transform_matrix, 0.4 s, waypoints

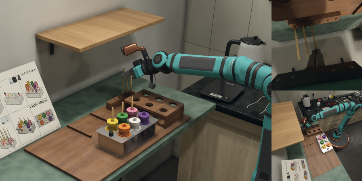R 778 180 1045, 80 34 -49, -39 92 0, 4. Camera -778 1282 1885, 72 -54 -43, -58 -81 4
matrix: -0.446 -0.395 0.804 0.778 -0.196 0.919 0.343 0.180 -0.874 -0.004 -0.487 1.045; gripper: 0.004

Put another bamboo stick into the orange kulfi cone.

matrix: -0.412 -0.403 0.817 0.752 -0.199 0.915 0.351 0.170 -0.889 -0.018 -0.457 1.086; gripper: 0.000
